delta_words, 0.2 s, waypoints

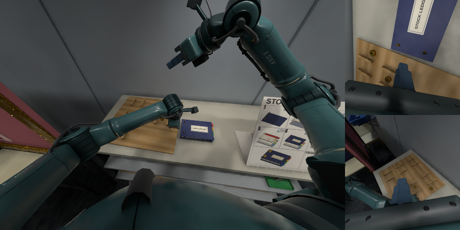R -4 147 386, -66 62 42, 53 -1 85, 0. L 22 449 403, 10 90 42, -14 43 -89, 0. Base. Camera 519, 0 70 71, 100 0 0

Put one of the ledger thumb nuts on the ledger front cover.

R right 1 L left 8 up 1 away 7 tipnear 3 ccw 2 tipright 2 open 34 B500500500
